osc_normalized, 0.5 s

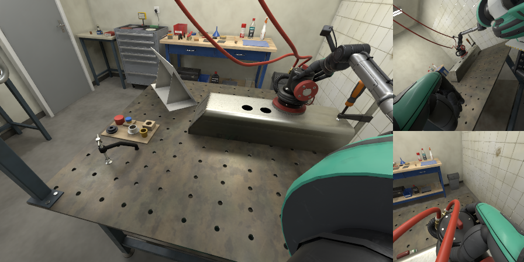R 443 -798 293, 63 9 -77, 14 -99 1, 77, tips 21 5 124, 21 96 124, 2 97 125, -13 93 122, -27 88 110. L 346 320 337, 6 -42 -91, -9 90 -42, 0, tips 21 -44 80, 17 -47 124, 6 -44 75, -10 -40 66, -22 -38 60. Base. Head -32 38. Camera 89 -45 564, 65 -42 -64, -53 -85 2

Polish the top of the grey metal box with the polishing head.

[-0.088, -0.094, -0.003, -0.002, -0.003, -0.046, -0.30, 0.000, 0.000, 0.000, 0.000, 0.000, 0.000, 0.000, 0.000, 0.000, 0.000, 0.000, 0.000, 0.000, 0.000, 0.000, 0.000, 0.000, 0.000, 0.000, 0.000, 0.000, 1.00, 0.000, 0.000, 0.000, 0.000, 0.000, 0.000, 0.000, 0.000, 0.000, 0.000, 0.000, 0.000, 0.000, 0.000, 0.000, 0.000, 0.000, 0.000, 0.000, 0.000]
